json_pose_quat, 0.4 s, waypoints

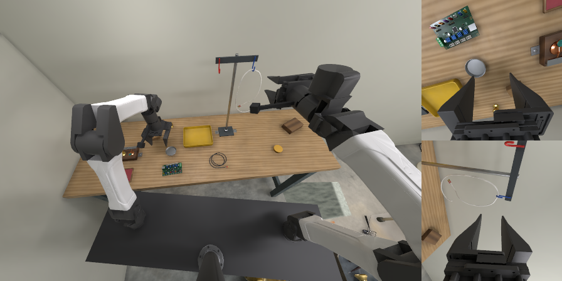R 451 -159 1212, 96 16 -24, 23 7 97, 42. L 398 301 880, -1 0 -100, 2 100 0, 75. Camera 25 5 1494, 56 4 -83, 7 -100 0
{"right": {"position": [0.451, -0.159, 1.212], "rotation": [0.407, 0.501, 0.608, 0.462], "gripper": 0.042}, "left": {"position": [0.398, 0.301, 0.880], "rotation": [0.003, -0.010, -1.000, 0.001], "gripper": 0.075}}

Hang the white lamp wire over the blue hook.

{"done": true}
